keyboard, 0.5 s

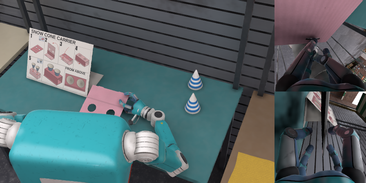R -163 1465 1339, -79 -6 61, 35 -87 36, 48, tips 0 -31 123, 31 0 123, 0 31 123, -32 0 123. L -320 1523 1051, 50 83 -24, 70 -23 67, 0, tips 0 -21 112, 18 0 131, 0 -24 130, -18 0 131. Base. Camera 1536, -5 72 69, 100 7 0

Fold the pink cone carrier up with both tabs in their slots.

R> r2 s1 x14 thumb 0 7 0 index -6 0 0 middle 0 -6 0 ring 6 0 0 L> index -1 0 -1
